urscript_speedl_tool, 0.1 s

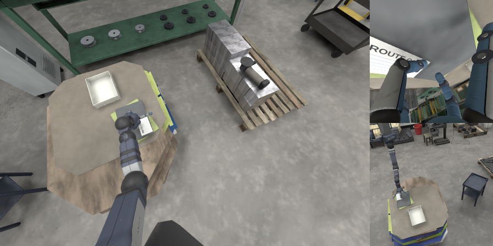R -328 747 314, -19 87 45, -35 -49 80, 30, tips 0 -23 146, 112 0 131, 0 23 147, -112 0 131. Base. Camera 1285, 0 93 36, 100 0 0

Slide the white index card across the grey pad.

speedl(in_tool([-0.007, -0.006, -0.005, 0.00, 0.00, 0.00]), a=5)
rq_move(204)
set_thumb([0.000, 0.000, 0.000])
set_index([0.000, 0.000, 0.000])
set_middle([0.000, 0.000, 0.000])
set_ring([0.000, 0.000, 0.000])
set_base([0.000, 0.000, 0.00])
